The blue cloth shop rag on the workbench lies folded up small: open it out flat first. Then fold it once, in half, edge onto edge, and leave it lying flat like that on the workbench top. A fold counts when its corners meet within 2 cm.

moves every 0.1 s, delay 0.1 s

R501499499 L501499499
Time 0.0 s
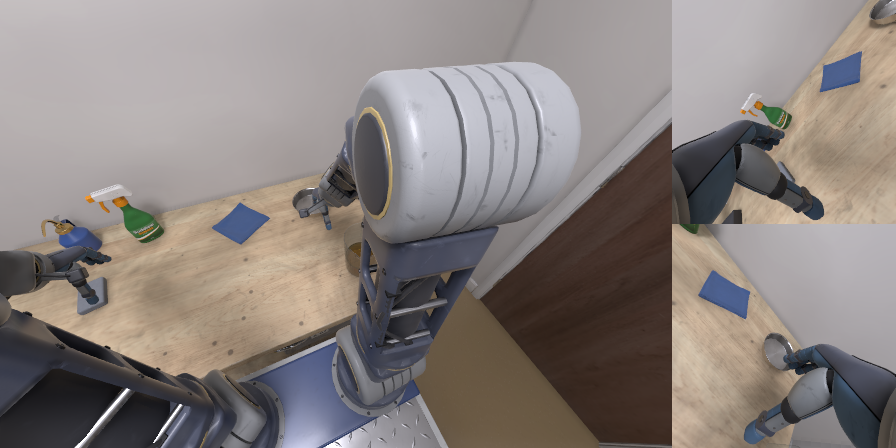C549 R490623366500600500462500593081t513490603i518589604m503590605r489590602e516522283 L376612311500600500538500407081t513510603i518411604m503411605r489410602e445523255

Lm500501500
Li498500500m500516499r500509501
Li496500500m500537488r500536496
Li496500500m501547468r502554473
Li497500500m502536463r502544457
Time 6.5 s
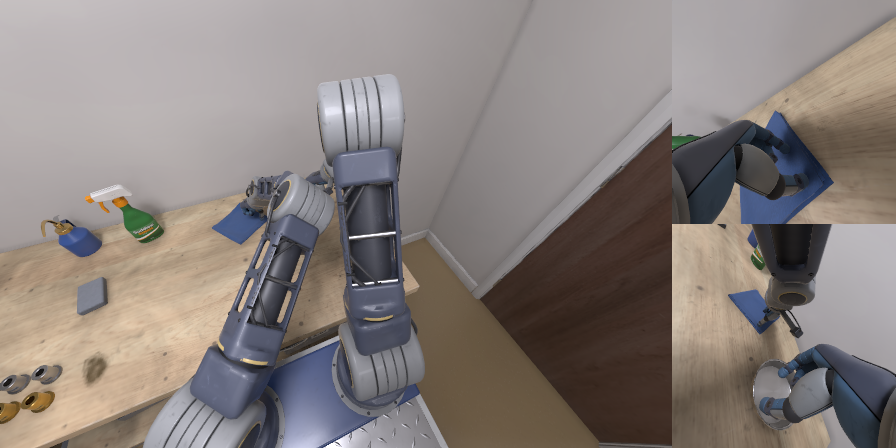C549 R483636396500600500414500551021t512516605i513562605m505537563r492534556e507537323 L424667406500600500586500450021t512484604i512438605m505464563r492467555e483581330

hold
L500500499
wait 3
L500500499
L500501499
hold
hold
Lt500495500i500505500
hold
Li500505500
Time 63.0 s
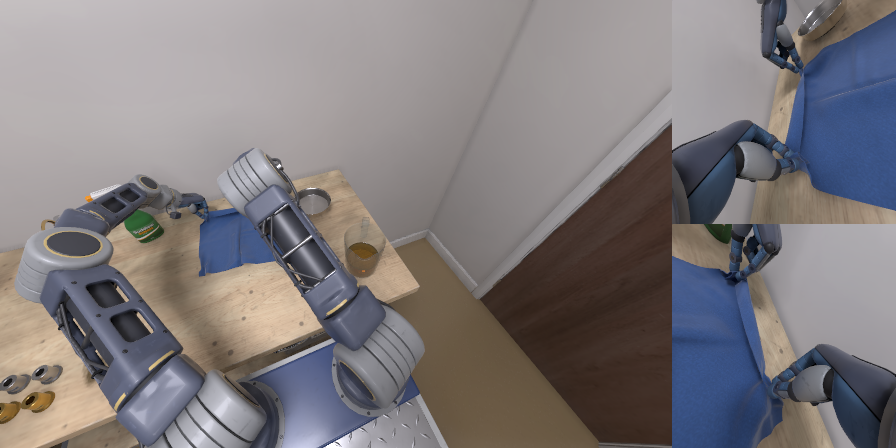C549 R425661418500600500423501563000t512534606i514545606m505538553r492536547e464573336 L380661399501600499451500413000t513463604i514452606m505462553r492464547e388590304

R500514501 L500514500
R500509500 L501509499
R501503499 L501503499
hold
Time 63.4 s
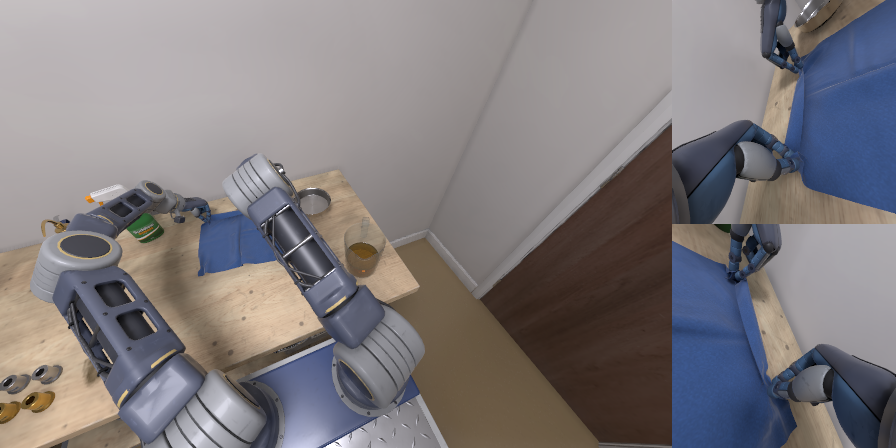C549 R425665418500600500423500563000t512534606i514545606m505538553r492536547e465575337 L380665399501600500451500413000t513463604i514452606m505462553r492464547e388593305

hold
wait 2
R500499499500499500500
R500498500
hold
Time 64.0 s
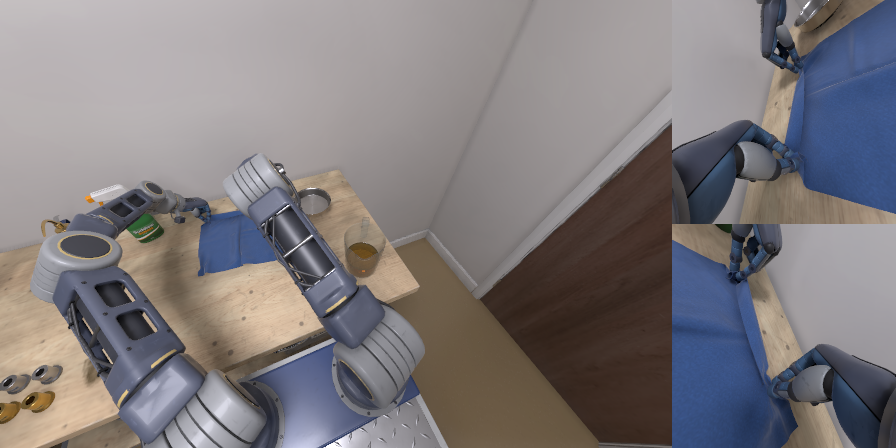C549 R425665418500600500422500563000t512534606i514545606m505538553r492536547e465575337 L379665399501600500451500413000t513463604i514452606m505462553r492464547e387593305

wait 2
Rt502517494i503484493m500500501 Lt502484493i502518492m500500501r500500501
Rt501502498i501498498m500499504r500499504 Lt501500498i500504497m500502503r500501504
R501499499t500487499i499513500m500499507r500498507 Lt500516500i498490499m500500506r500502507
Rt501482499i499517500m500499508r500500506 Lt499520500i497486500m500501509r500500506
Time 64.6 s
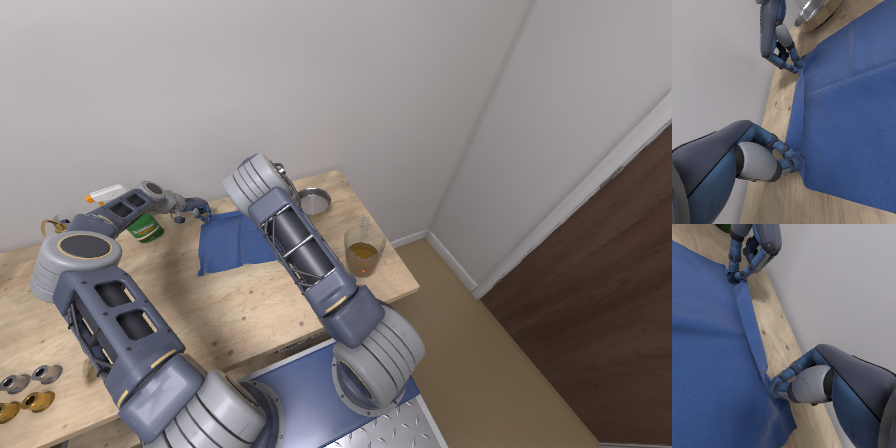C549 R425665418500600500422500563000t512533605i514547605m505537556r492535551e465575338 L379665399501600500451500413000t513466604i515451605m505463556r492465550e387593305

Rt500481499i498518500r500499505 Lt499521500i497484500r500501505
Rt500490499i499509499 Lt500511500i499492500m500501503
Rm500500501 Lt500503500m500500501
Li500501500
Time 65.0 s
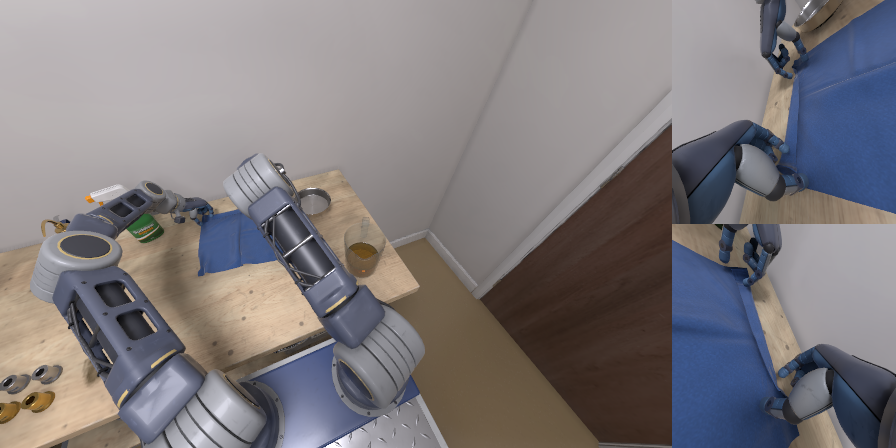C549 R425665418500600500422500563021t513516604i512563605m505537562r492534555e465575338 L379665399501600500451500413022t513485604i513437605m505464562r492466555e387593305

R501494499500498500500 L501494499500501500500
R501485498500495500500e502495498 L501485498500503500500
R503475495500491500500e505489497 L503475495501506500500
R506469490500486500500e509483496 L505468490501508500500
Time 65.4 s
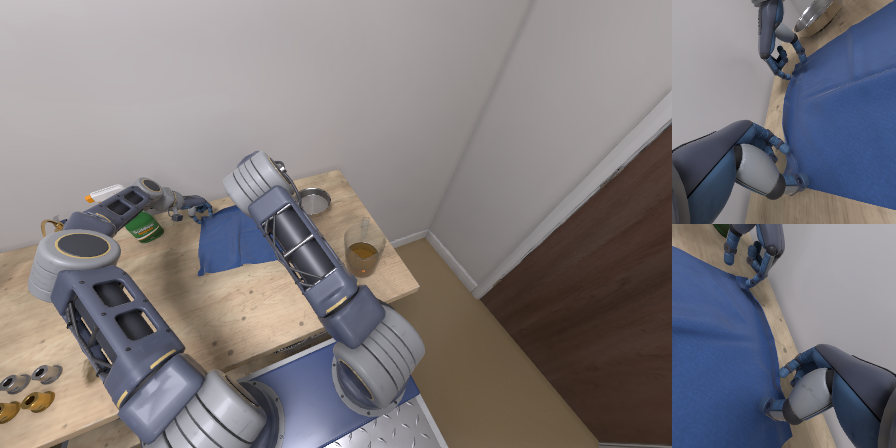C549 R425659417500600500418500557021t513516604i512563605m505537562r492534555e466572337 L380660398501600500447500415020t513484604i513438605m505464562r492466555e387590304

R513473482500484500500e513477495 L510472481500510500500
R519484471500483501500e516474493 L516484470499511500500
R524493464500482501500 L520494462500511500500
R527497462500481500500 L522497459500512500500
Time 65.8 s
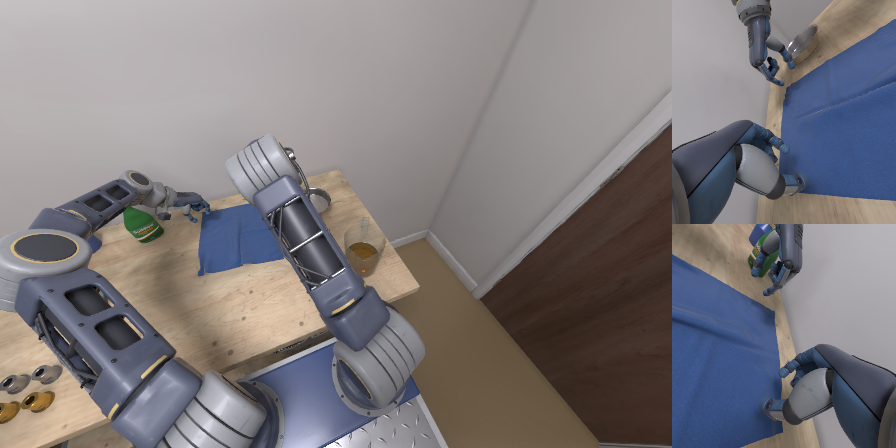C549 R433652406500600500406500534022t513516604i512563605m505537562r492534555e473561334 L386652387500600500435500424020t513484604i513438605m505464562r492466555e384580294

R527498461500481500500 L522498459500512500500
R527499461500481500500 L522498459500512500500e491488471
R527498461500481500500 L522498459500512500500
R527498461499481499500e512485492 L522498459500512500500
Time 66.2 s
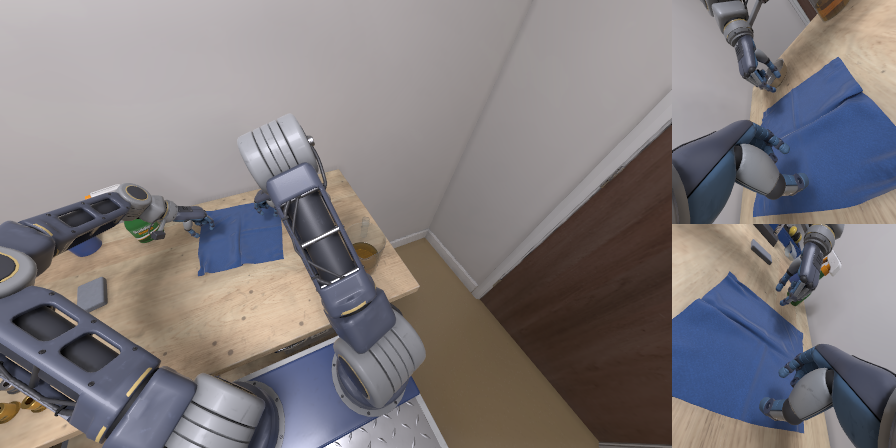C549 R444651390499600501400499506022t513516604i512563605m505537562r492534555e480551331 L394651370500600500422500438020t513484604i513438605m505464562r492466555e379573281

R527499461499481499500e510487492 L522499459500512500500
R526500462500482500500e510488492 L521500460499511499500
R523502464500483500500 L519502462499511499500
R519507465500483500500 L518507465500511500500
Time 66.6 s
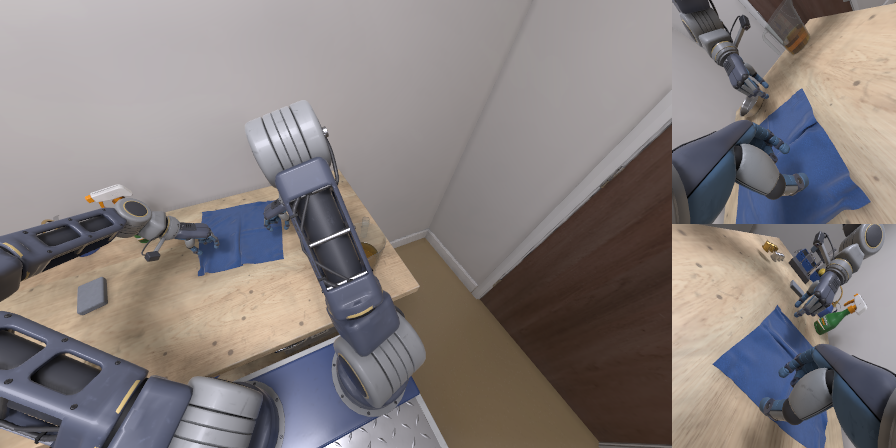C549 R454652374500600501402500479022t513516604i512563605m505537562r492534555e484546327 L403652353500600500412500453020t513484604i513438605m505464562r492466555e378569270

R515509470499486500500 L514509470500509500500
R511509477499489500500 L510508477500506500500
R506506486500493500500 L506506486500504500500
L503502494
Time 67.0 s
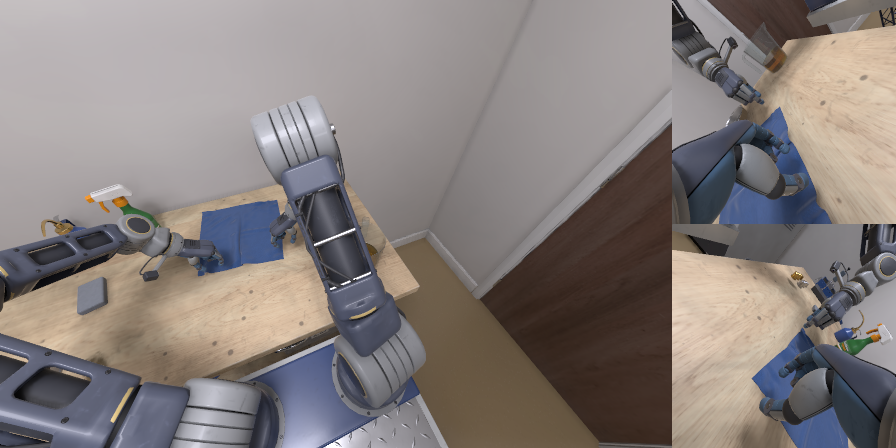C549 R459656364499600500407500462022t513516604i512563605m505537562r492534555e486545327 L408656343500600500408500462020t513484604i513438605m505464562r492466555e377569265

hold
hold
L500499500t500499500
R497501498500501500500t500507501i500492501 L496501502500501500500t500495500i500509500
R494502498500502500500t501504500i501496500 L491502503500502499500
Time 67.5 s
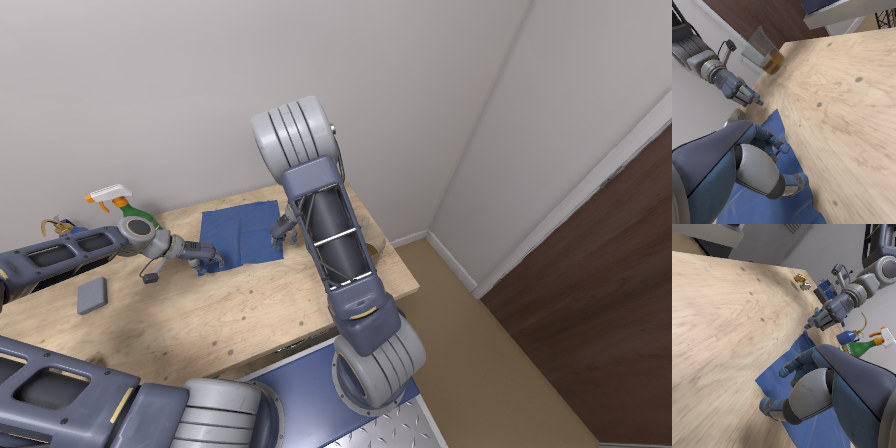C549 R459656364500600500407500462021t513516604i512563605m505537562r492534555e485545327 L407656343500600500407500462020t513483604i513438605m505464562r492466555e377569265

R491503498500503500500t500503500i500497500 L488503505500503499500t500496500i500504500
R489503498500504501500t500505500i500494500 L486503506500503499500t500496500i500503500
R489503497500504501500t500503500i500496500 L485503506500503500500t500496500
R489503497499503501500t500504500i500495500 L485504506500504500500t500496500
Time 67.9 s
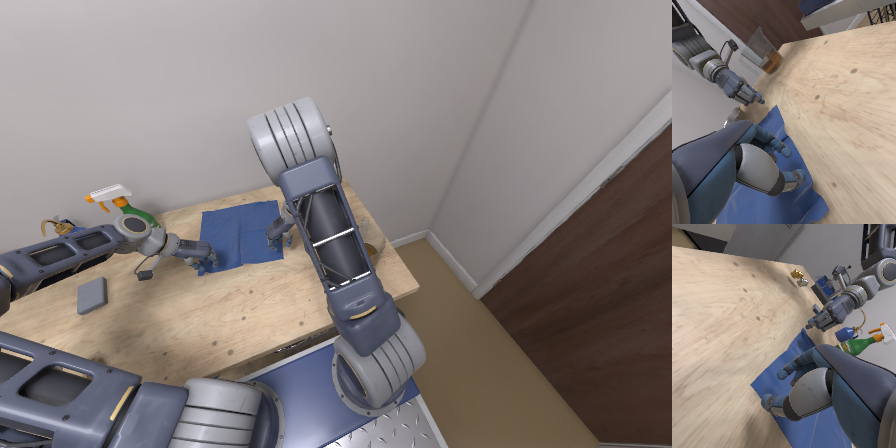C549 R454657363499600500406499467012t513522604i513556606m505537562r492534555e484546327 L402657345502600500406502466011t513478604i513445605m505464562r492466555e375574268

R489505498499503501500t500503499i500496499 L485505507501504499500t500496499i501505499
R490507498500504501500t500508498i501491498m500500498r500500498 L486507506501503499500t500499500i500501500
R493511498500504501500t500501500i500498500m500500501r500501500e492507504 L491511503500503500500t500494498i501506498m500500499r500500499
R497516499500504501500t500506499i501494498m500500499r500500499 L496515501500504500500t499502500i499499500m500499500r500500501
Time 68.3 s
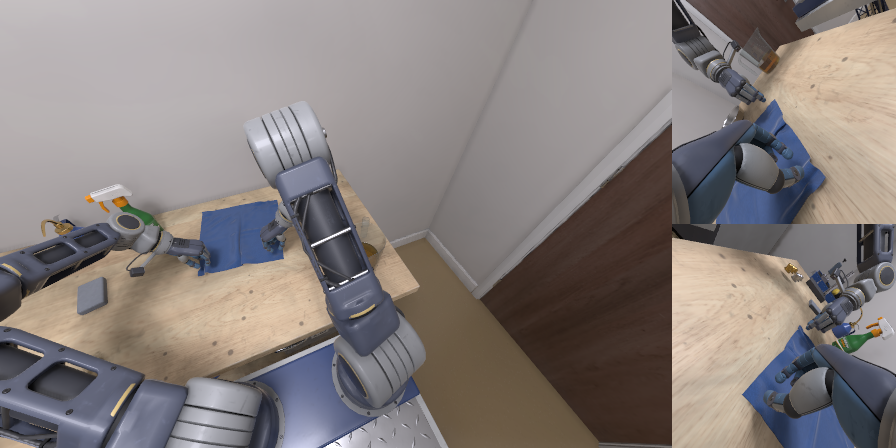C549 R450660362498600499404498472003t513528603i513549604m505537561r492534555e481548328 L395660348503600500404503471006t513474604i513448605m505464562r492466555e373580271

R500515499t499498501i499504501m500500501r500500501 L499514501t499501501r500500501
R501510499t500498501 L500511500m500500501
R501507499 L501507499i500498501
R501505500 L501505499
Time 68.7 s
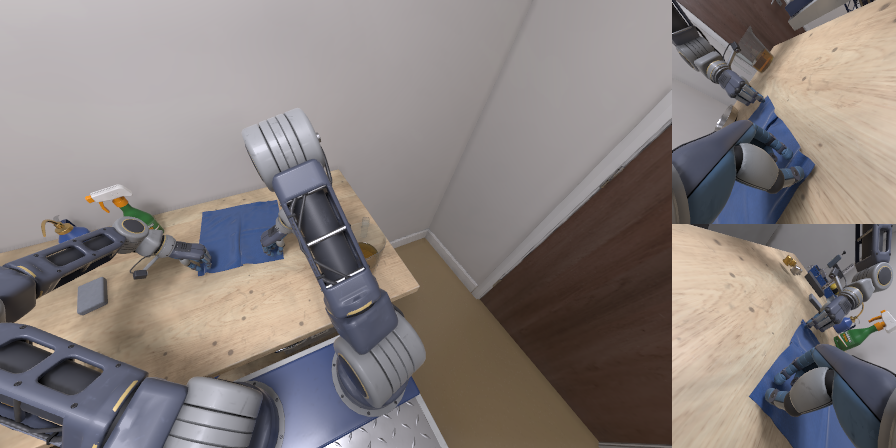C549 R449667362497600499403497475005t513527604i513551605m505537562r492534555e480551331 L395667348503600500403503474007t512475605i513448605m505463563r492466556e372584272

Lr500500499
R500500499i500501500
Lt501500500
hold
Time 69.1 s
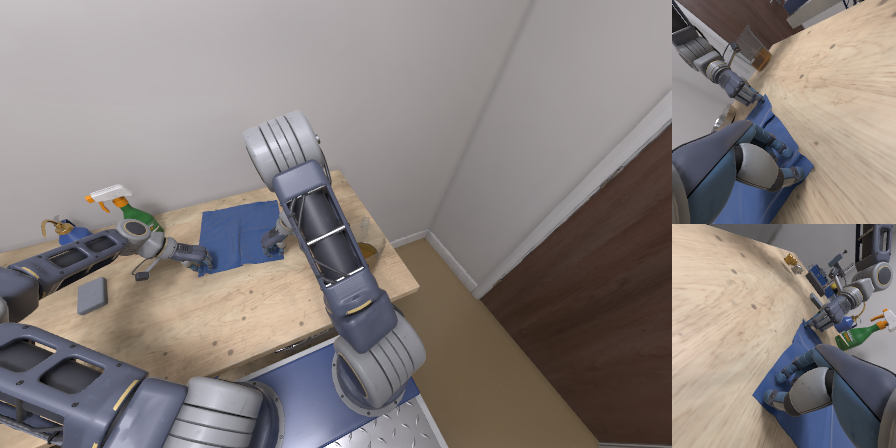C549 R449668362497600499403497475006t513526605i513552605m505537562r492534555e480552331 L395668348503600500403503474007t512475605i513447606m505463563r492466555e372585273

L501500499500500499500
R501500499 L500500499501500497500t501500499
R501501499 L500500499501500496500
R503501498500499501500 L502501496
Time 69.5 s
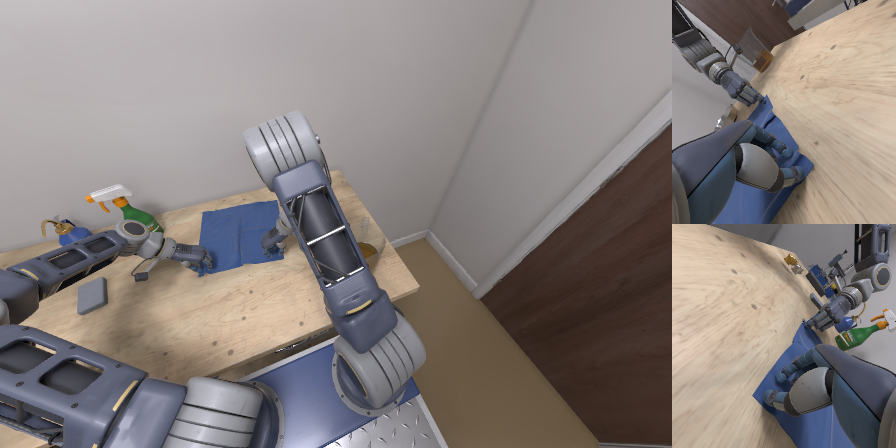C549 R449668362497600499403497475006t513526604i513553605m505537562r492534555e480552331 L395668349506600501404506474007t513475604i513447606m505463563r492466555e371587272

R505501497t500499500 L503500492500499499500
R509501495500497500500 L505500487500497500500
R512500493500496500500 L507500482500496500500t500500501
R514500492500496500500 L509500479500495500500
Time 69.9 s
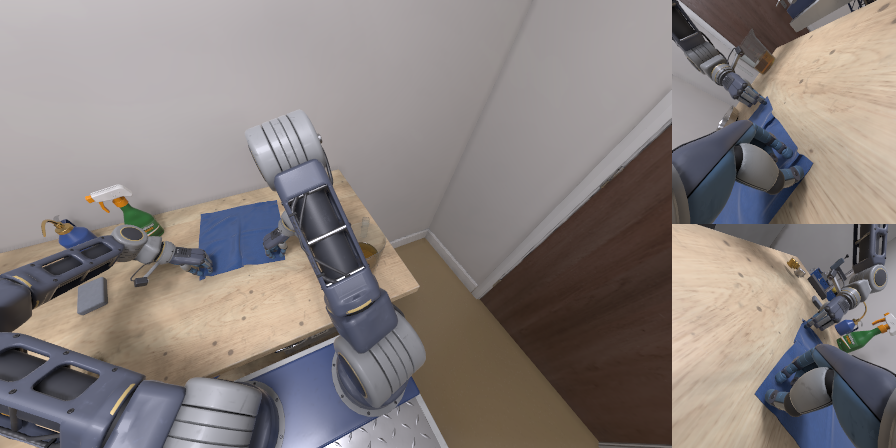C549 R452668360497600499404497471005t512527604i513553605m505537562r492534555e481551332 L397668344507600502405507471006t513474604i513447606m505463563r492466555e371584267

R515500493500495500500t501497501 L509500479500495500500
R515500493500495500500 L508500479500495500500t501501501
R513500493500496500500t501497501 L508500480500495500500
R510500494500497500500t501496501 L506500484t502502501
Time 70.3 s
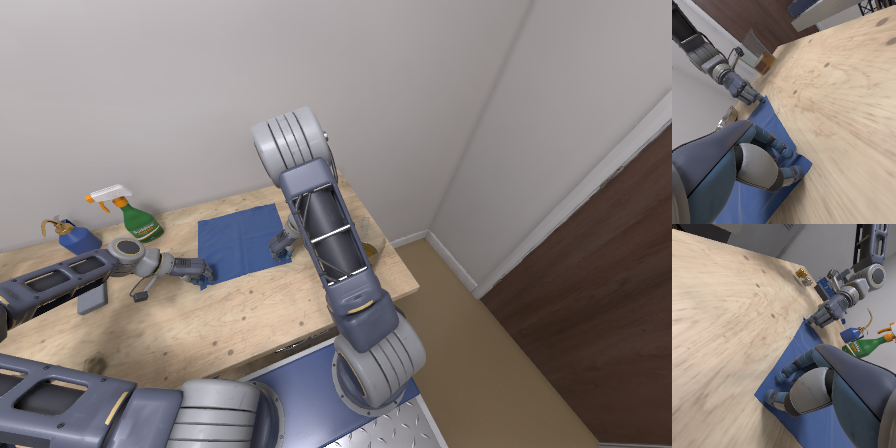C549 R457668358497600499407497464006t512526604i513553605m505537562r492534555e483551332 L400668335506600502407507464005t512473605i513447606m505463563r492466555e371580259

R507500496500498500500 L504500490500498499500
R505501498 L502501495t502503500
Rt502497501
Lt502503500
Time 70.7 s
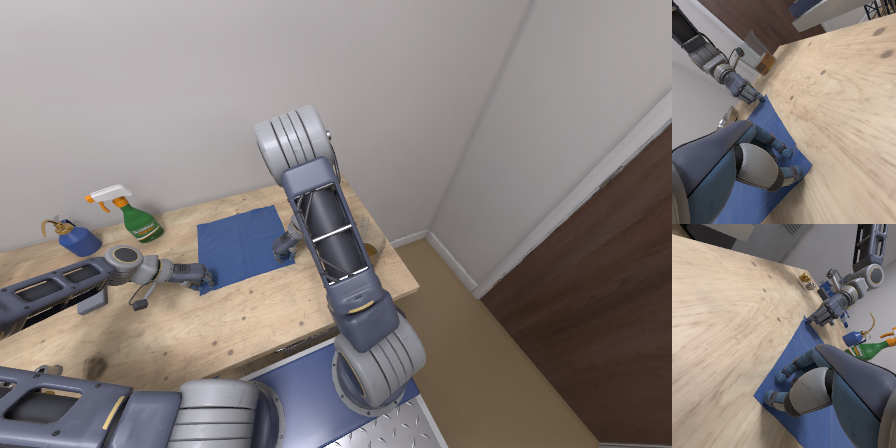C549 R459668357497600499407497463006t512526604i513553605m505537562r492534555e484550332 L401668333507600503408507462006t512474604i513447606m505463563r492466555e371579256

hold
R501500499 L501499499
R501495499 L501494499500500501500t502503501
R501488498500499499500t502491500i500506500 L501488499499500502500t502509501i500494500
R499482497t500490499i500510500 L504482500499500503500t500510500i500491500
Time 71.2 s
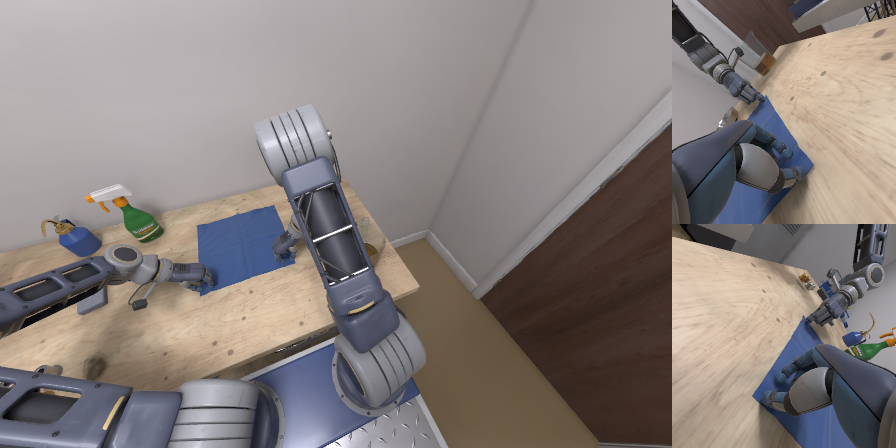C549 R459665357498600499407497462010t514522605i513554605m505537562r492534555e484549331 L401665333505600502408506462010t514477605i513446606m505463563r492466555e372577256

R496479495501500498500t499493499 L508479500499500504500t499507500
R495481494t499497500 L509481500499500503500
R495486494501500499500t499500500 L508486499499500502500t499500500
R498492497 L505492499
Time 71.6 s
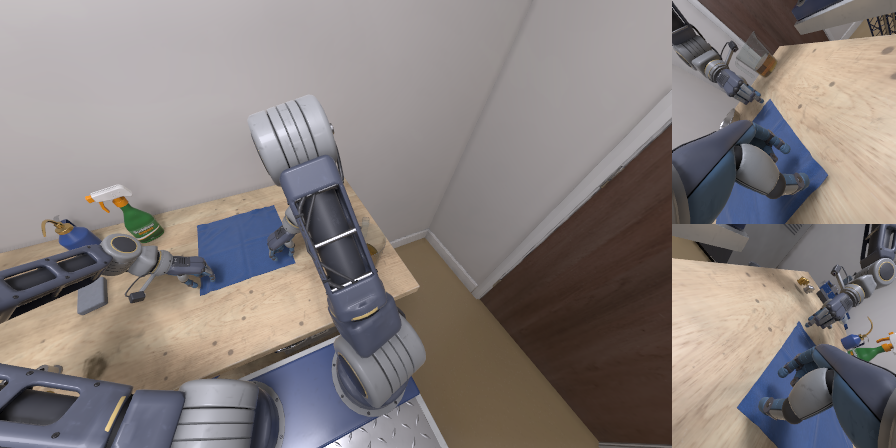C549 R457658355500600500407500462022t513516605i513562605m505537562r492534555e485543324 L404658333501600500408501462021t513484605i513438606m505463563r492466555e376569257

hold
hold
hold
R501505499e494505503 L501505500
R501512499499499501500 L502511500500499499500
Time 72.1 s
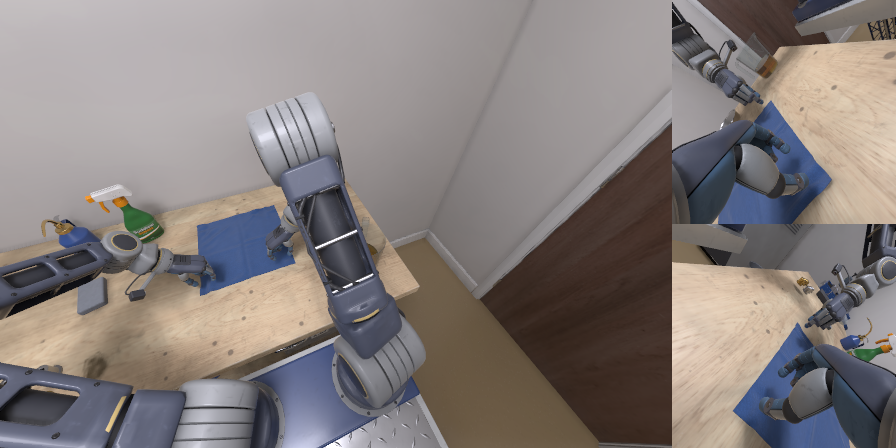C549 R457658355500600500407500462021t513516604i513563605m505537562r492534555e485543324 L404658333501600500408501462021t513484605i513438606m505463563r492466555e376569257

R501517500 L503516500501499498500
R501518501500499501500 L503518500
R501514500 L502515500
R501510499 L501510499500499500500
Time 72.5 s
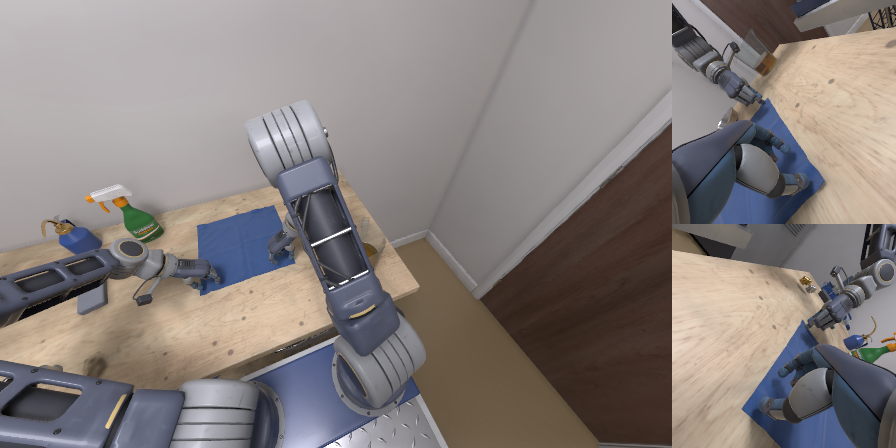C549 R457665355499600499408498461021t513516604i513563605m505537562r492534555e483548329 L405665333503600501408503461021t513484605i513438606m505463563r492466555e373574259

R501507499 L500506499
R501505500 L501505499
R500502500
Rt500505500i500496500 Lt500494500i500506500
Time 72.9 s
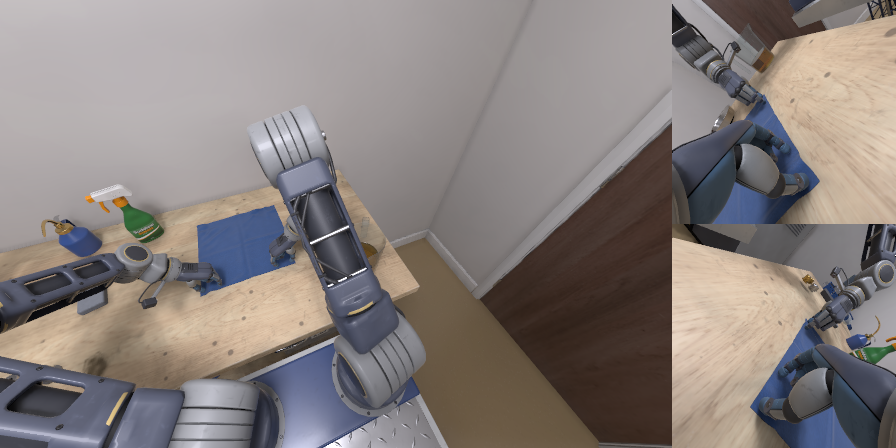C549 R457668355498600500408498461021t513516604i513563605m505537562r492534555e482550331 L405668333503600501408503460021t513484605i513438606m505463563r492466555e373575259

R499500499 L502501500
R499500498i499496500 Lt500494500i499506500
R498500498t500504500i500496500 L503501500t500494500i500506500
R498500498t500504500i500495500 L504501500t500494500i500506500
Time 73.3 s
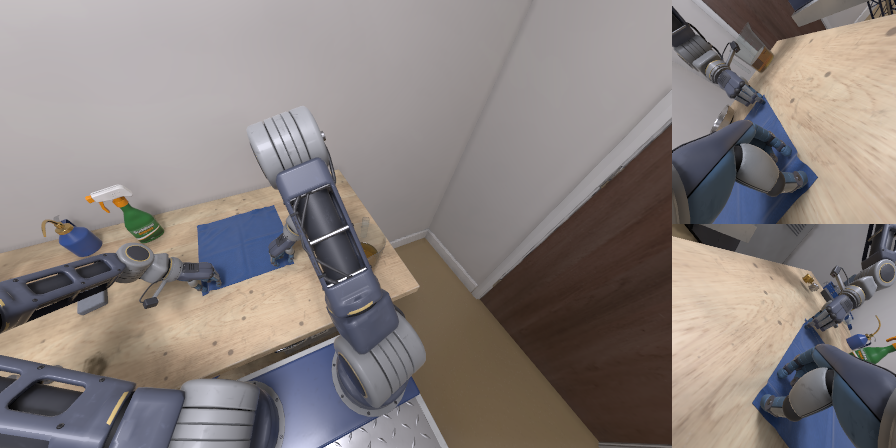C549 R457668355499600500408499461016t513520604i513559605m505536562r492534555e482550330 L405668334502600501408502460014t513480605i513444606m505464563r492466555e373575260

R498500498t500504500i500495500 L504501500t500494500i501507500
R498500498t500504500i500495500 L504501500t500493500i500507500
R498501498t499504500i500495500 L504501500t500493500i500507500
R498501498t500504500i501495500 L504501500t500493499i501507499
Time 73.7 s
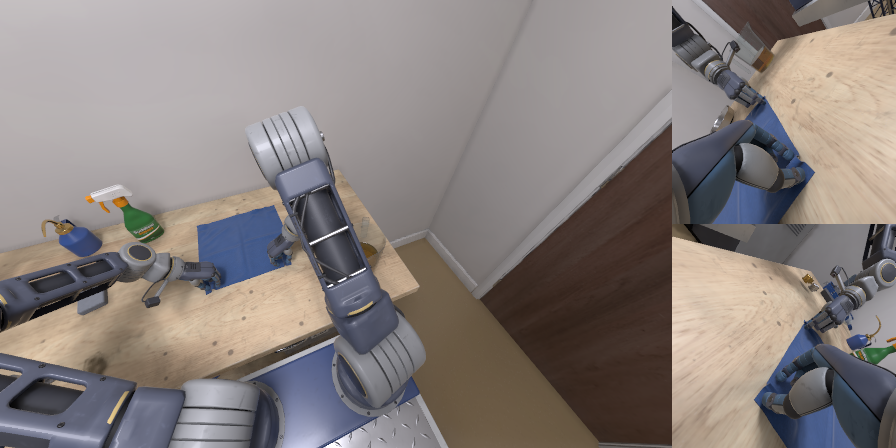C549 R455668355499600500408499461009t513523605i513553605m505536562r492534555e481550330 L407668334502600501408502460004t512474605i513451606m505463563r492466555e373575261

R498500497t500505500i501494500 L504501500t500492499i501508498
R498501497t500505500i501494500 L504501500t500497499i501508498
R498501498t500505500i500494500 L503501500
R498501498t500506500i501494500 L503501500
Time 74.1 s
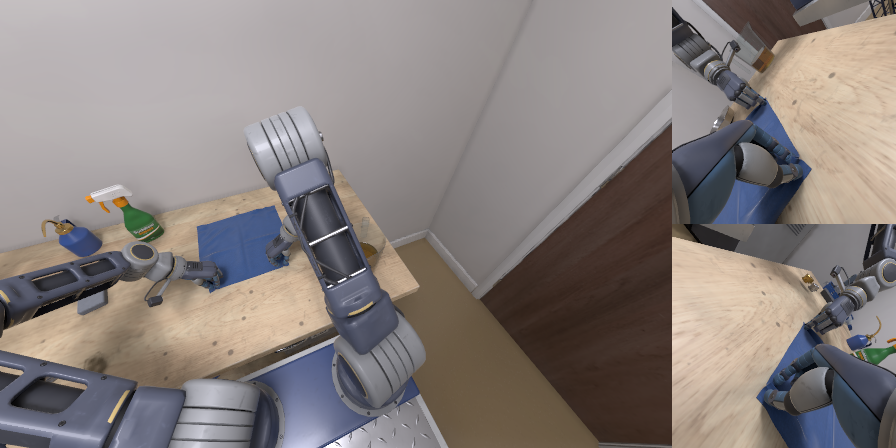C549 R454668354499600500408499461002t513527605i514548606m505536562r492534555e481550330 L408668335502600501408503460000t512472605i514457605m505463563r492466555e373575261

Rt500506500i501493499 Lt501492498m500500499
Rt500506500i501493498 L502501499t502485496i502509496m500500498r500500498
R500501498t500504499i500497499 Lt503479493i503515493m500500497
Rt501510497i502491497m500500499r500500499 Lt503479492i503516492m500500497r500500497
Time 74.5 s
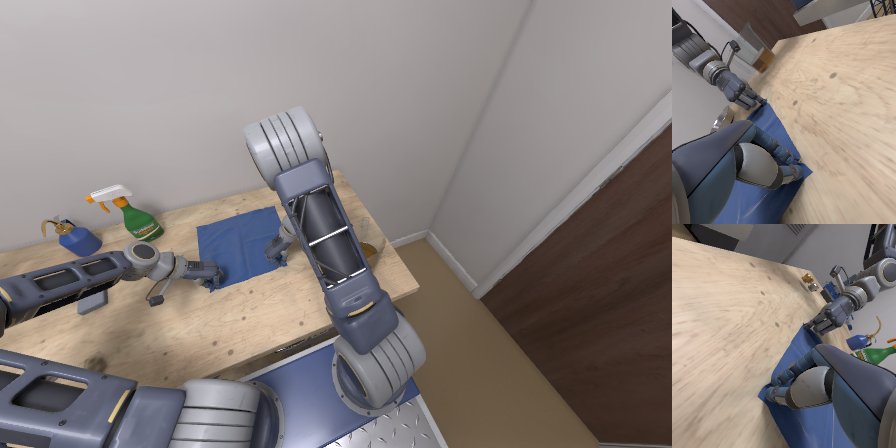C549 R454668354499600500408499461000t512531606i514543606m505536562r492534555e481550330 L408668335503600501408503460000t512471605i515458605m505463561r492466554e374575261

Rt502517493i503484493m500500497r500500497 Lm500500497
Rt502521492i503480491 Lm500500497r500500498
Rm500500497 Lr500500498
Ri503481491m500500497r500500498 Lm500500497r500500498
R500500499r500500498 L500499500r500500498
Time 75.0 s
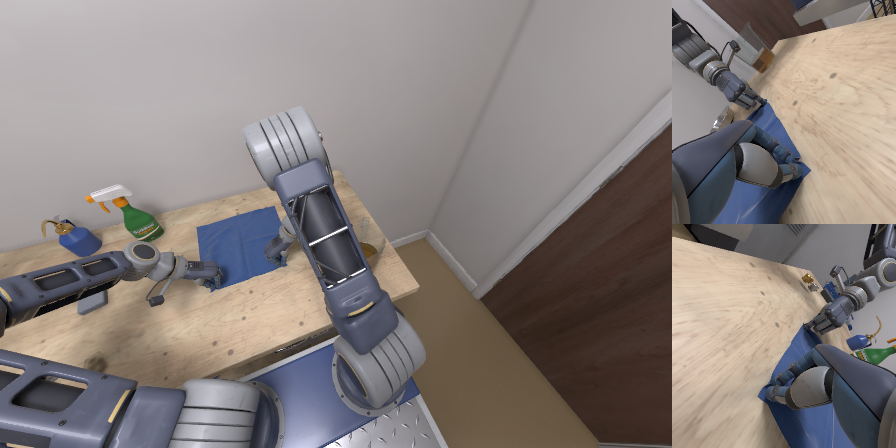C549 R454668354499600500408499461000t513531605i515542605m505537559r492534552e481550330 L408668335503600501408503460000t512470605i514458605m505463557r492466551e374575261

R499495504m500500497r500500498 L498495503m500500498r500500498
R497489510500500500500r500500498 L496489508m500500498r500499498
R496482515m500500498r500500498 L493481513500500501500
R495477518500500499500m500500498r500501498 L491477515499500502500m500499498r500499499
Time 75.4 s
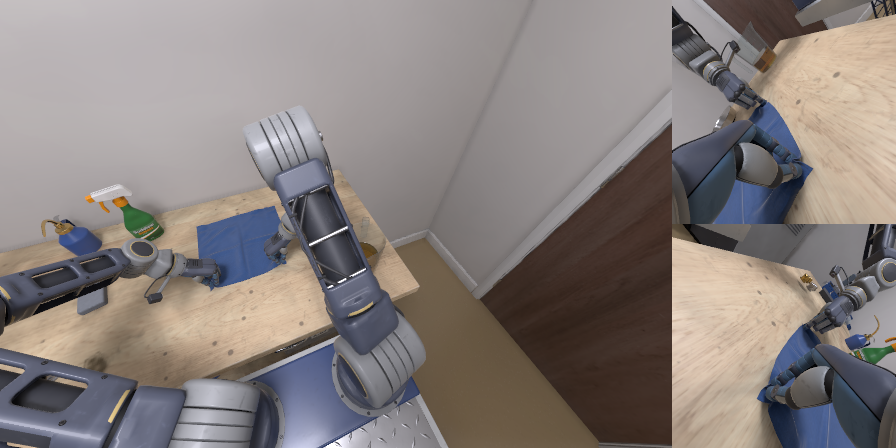C549 R453665357499600500408499461000t513531605i514542605m505537555r492534550e482548329 L407665337503600501408503460000t512470605i514458605m505463554r492466548e374573263

R496479516r500501498 L492480513r500499499
R497485512m500501498 L494485510500500501500
R499491507501500500500r500501499 L497491505r500499499
L500496501
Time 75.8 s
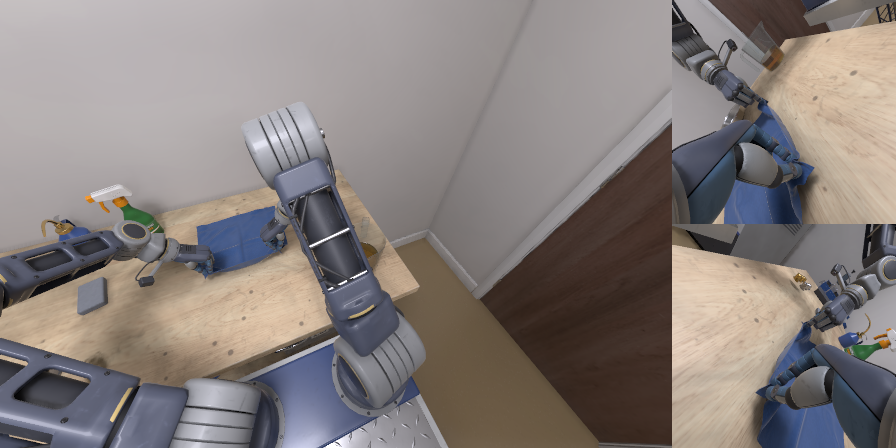C549 R451657363500600500408500461000t513531605i514542605m505537553r492535548e482547327 L403657343501600500408500460000t512470605i514458605m505462553r492465547e376570265

Rr500501499
hold
hold
hold
R498496505 L498496505
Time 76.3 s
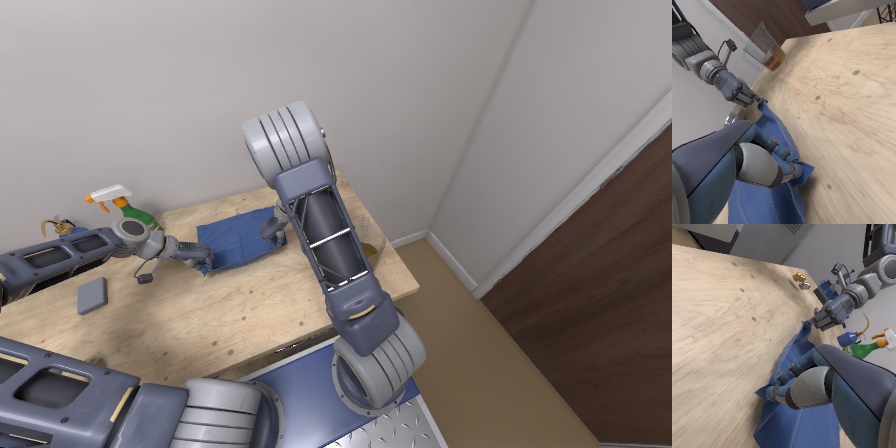C549 R451657364500600500408500461000t513531605i514542605m505538553r492536547e482547327 L403657343500600500408500460000t512470605i514458605m505462553r492464547e376570265

R495492512e495504501 L495492512
R491487521 L490487522500501500500
R487483528500501500500 L487482530
R485482534 L485481535
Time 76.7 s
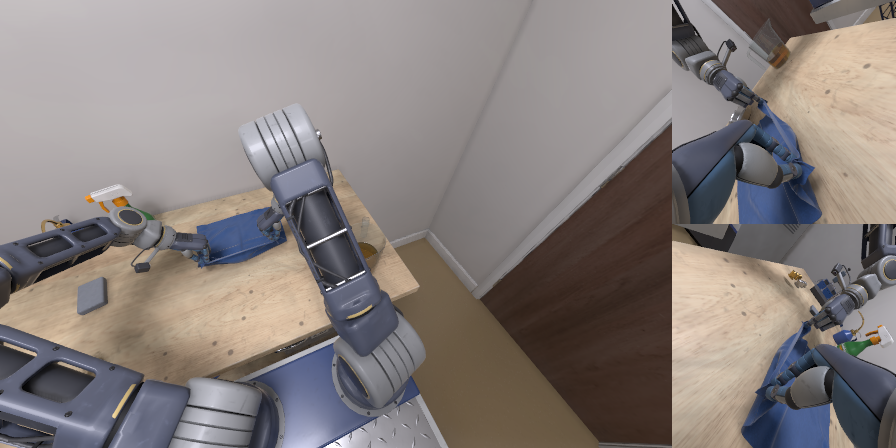C549 R447652373500600500408500461000t513531605i514542605m505538553r492536547e480549328 L399652352501600500408500461000t512470605i514458605m505462553r492464547e377571271

R485484536 L484484536e502513529
R485493536 L484494537e502519532
R485503535 L485503536500501501500e504523535
R486512533 L486512534
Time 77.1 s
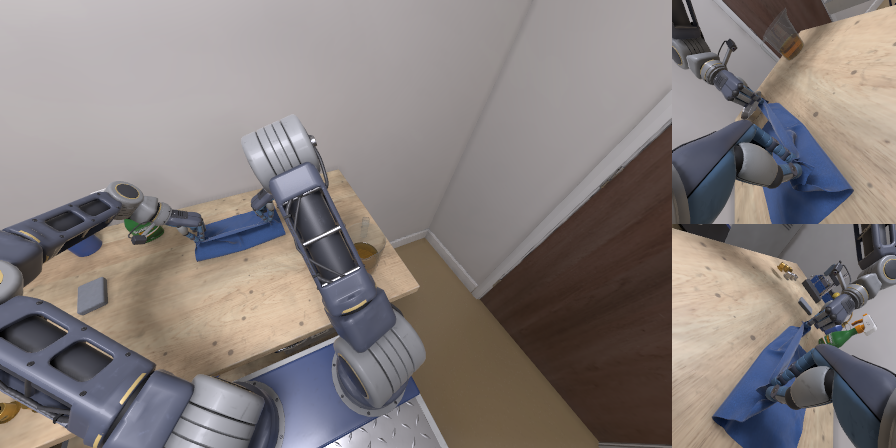C549 R440649389500600500408500462000t513531605i514542605m505538553r492536547e478558335 L392649369500600500408500462000t512470605i514458605m505462553r492464547e379579285

R488516530 L488516530
R491514523 L491514522
R494510514 L494510514
R497504506 L497504507
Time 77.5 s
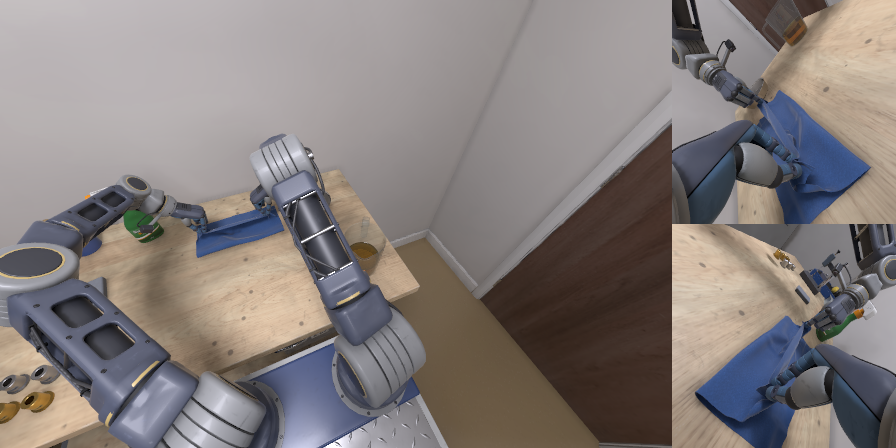C549 R437655399500600500408500461000t513531605i514542605m505538553r492536547e477569343 L389655378500600500408500462000t512470605i514458605m505462553r492464547e382588295

hold
L501499499
hold
hold
R500504503 L499504503
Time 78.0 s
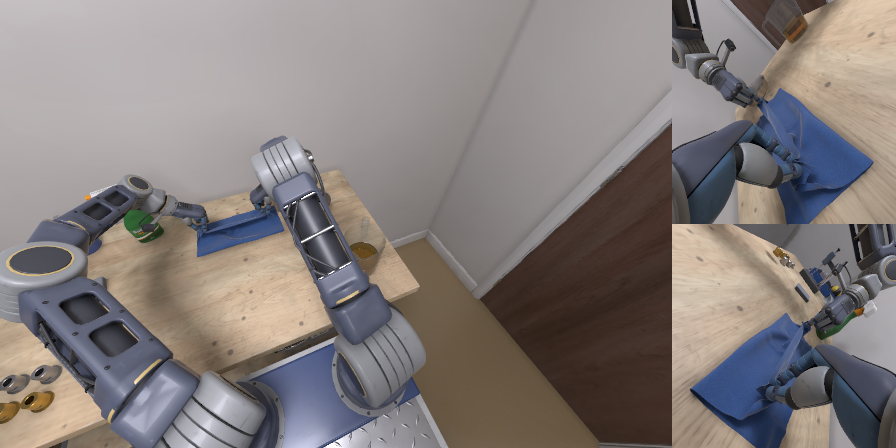C549 R436655399500600500408500461000t513531605i514542605m505538553r492536547e477570343 L388655379500600500408500462000t512470605i514458605m505462553r492464547e382589296

R498509507 L498509506501499500500
R496515511 L497514510
R496516512e495525511 L496516512501500501500
R496515511 L496515511501500501500
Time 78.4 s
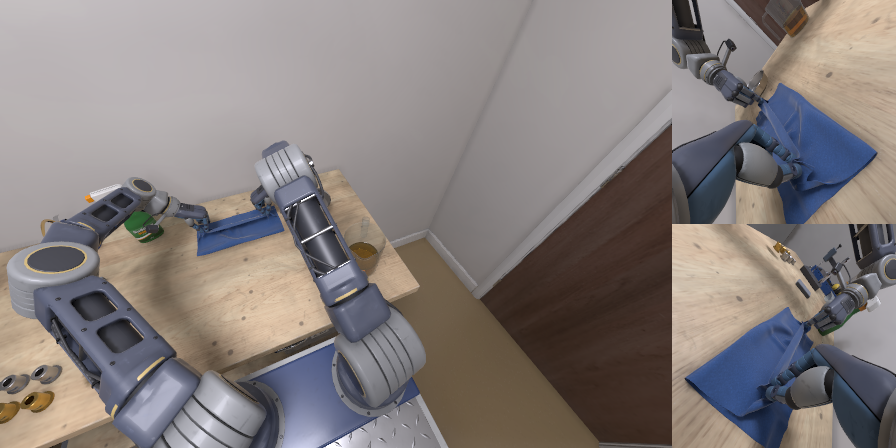C549 R434661404500600500408500462000t513531605i514542605m505538553r492536547e475577347 L386661384500600501408500461000t512470605i514458605m505462553r492464547e382594301

R496511508t502520492 L497511508t503481493
R499506504t501513495i502489495m500500502r500499502 L499505504501500500500t502487495i502509496m500500502r500501502
Rt500499498i499505499m500500505r500499504 Lt501500499i499495500m500500505r500501504
Rt500490499i498515500m500498507r500498508 Lt501509500i498485500m500501509r500502508
